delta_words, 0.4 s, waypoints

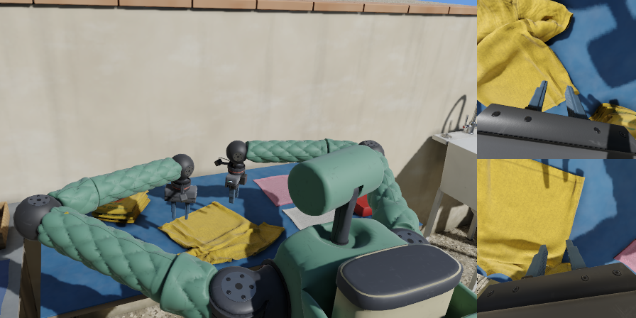R 25 821 1425, -2 100 6, 32 -5 95, 36. L -172 822 1275, -3 100 6, -100 -3 1, 36. Base. Camera 1736, 2 41 91, 100 -5 0

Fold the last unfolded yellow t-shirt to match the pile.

R left 48 down 17 away 69 tipnear 2 cw 16 tipright 1 L left 45 down 17 away 41 tipnear 2 ccw 28 tipright 2
